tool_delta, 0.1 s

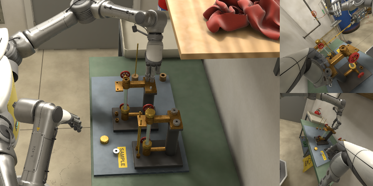R -219 1175 1027, 0 100 0, 70 0 71, 104, tips 9 -10 133, 25 112 135, 7 113 135, -11 113 131. L 103 1213 1410, 0 100 0, -1 0 100, 33, tips 15 -26 134, 26 -75 136, 7 -76 136, -11 -45 67. Base. Camera 1472, 3 68 73, 100 -5 0

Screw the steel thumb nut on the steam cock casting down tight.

R500500500t500500500i500500500 L500500500500500500499t500500500i500500500m500499500r500502504 B500500500
